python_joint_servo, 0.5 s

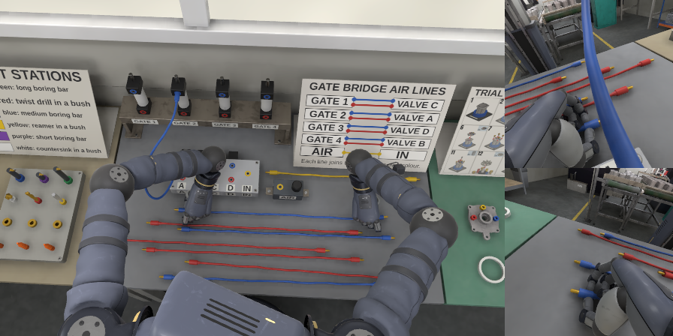R joints 75 39 -114 66 94 -98 -141, 450 -406 -3, -2 -41 -91, -100 5 0, 1, tips 17 34 106, 21 57 107, 7 44 70, -10 40 63, -21 39 57. L joints 79 13 -123 66 -67 93 58, 443 180 -4, 0 41 -91, 100 1 0, 1, tips 18 -35 105, 19 -57 106, 6 -44 71, -10 -40 63, -21 -39 57. Torso joints 743. Base. Camera 82 -48 1191, 40 2 -92, 5 -100 0
right.servo_j([1.308, 0.688, -1.985, 1.151, 1.648, -1.713, -2.461])
right.gripper.move(0.001)
right.move_thumb(0.017, 0.034, 0.106)
right.move_index(0.021, 0.057, 0.107)
right.move_middle(0.007, 0.044, 0.070)
right.move_ring(-0.010, 0.040, 0.063)
right.move_little(-0.021, 0.039, 0.057)
left.servo_j([1.384, 0.220, -2.153, 1.153, -1.172, 1.622, 1.011])
left.gripper.move(0.001)
left.move_thumb(0.018, -0.035, 0.105)
left.move_index(0.019, -0.057, 0.106)
left.move_middle(0.006, -0.044, 0.071)
left.move_ring(-0.010, -0.040, 0.063)
left.move_little(-0.021, -0.039, 0.057)
torso.move(0.743)
base.move(0.000, 0.000, 0.000)

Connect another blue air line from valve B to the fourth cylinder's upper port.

right.servo_j([1.377, 0.717, -2.003, 1.226, 1.676, -1.749, -2.430])
right.gripper.move(0.000)
right.move_thumb(0.019, 0.042, 0.102)
right.move_index(0.020, 0.049, 0.104)
right.move_middle(0.007, 0.044, 0.065)
right.move_ring(-0.010, 0.041, 0.057)
right.move_little(-0.021, 0.040, 0.053)
left.servo_j([1.440, 0.240, -2.134, 1.220, -1.149, 1.653, 1.046])
left.gripper.move(0.000)
left.move_thumb(0.019, -0.043, 0.102)
left.move_index(0.020, -0.049, 0.104)
left.move_middle(0.006, -0.044, 0.065)
left.move_ring(-0.010, -0.041, 0.058)
left.move_little(-0.021, -0.039, 0.053)
